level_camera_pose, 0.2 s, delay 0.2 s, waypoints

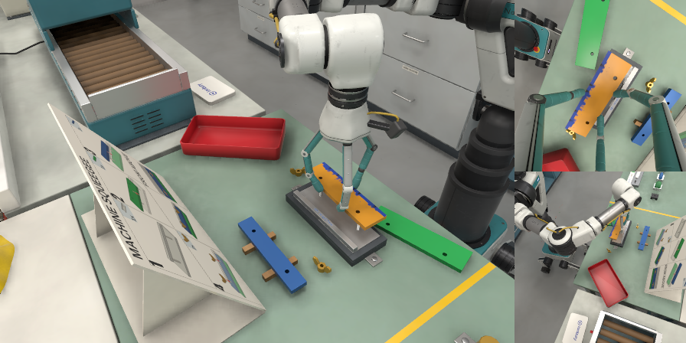R 118 508 511, 0 100 0, -87 0 -50, 61, tips 0 -40 199, 30 18 199, -30 18 199. Camera 1427, -5 66 75, 100 7 0
R530627378500600500413500450061t500500500i500500500m500500500

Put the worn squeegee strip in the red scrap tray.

R515624397500600500400500510044t500511499i493494498m508493498
